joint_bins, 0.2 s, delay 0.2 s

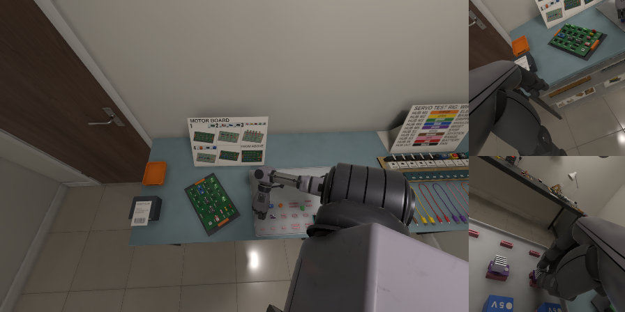R joints -24 28 90 83 -88 -111, 138 -280 29, -14 32 -94, -14 93 33, 0, tips 14 40 124, 22 60 127, 5 49 123, -12 43 56, -28 40 51. L joints 4 47 139 74 -100 -6, 346 279 370, -23 8 -97, -55 81 20, 96, tips 15 12 123, 26 -105 124, 5 -106 125, -16 -106 122, -40 -102 103. Torso joints 660. Base. Head -64 60. Camera 189 -60 936, 22 -45 -87, -90 -44 0

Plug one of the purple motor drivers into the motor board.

118 128 147 114 135 138 0 127 121 134 128 132 131 128 132 131 128 128 128 128 128 128 128 127 128 128 128 128 255 128 128 128 128 128 128 128 128 128 128 128 128 128 128 128 128 128 128 128 128 128
